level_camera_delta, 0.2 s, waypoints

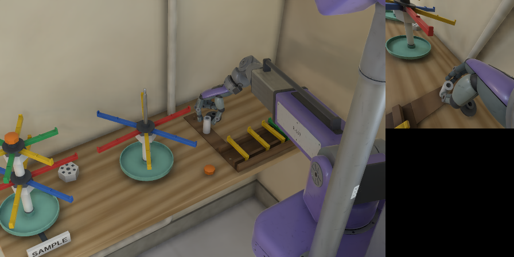R 91 1239 1443, -12 94 -32, -94 0 34, 31, tips 15 25 122, 24 71 123, 6 70 123, -9 31 78, -19 32 70. Base. Camera 1297, 2 66 75, 100 -3 0

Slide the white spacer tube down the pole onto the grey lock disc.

R501513500499500500501t500500501i500500501m500500500r500501499l500500500 B500500500
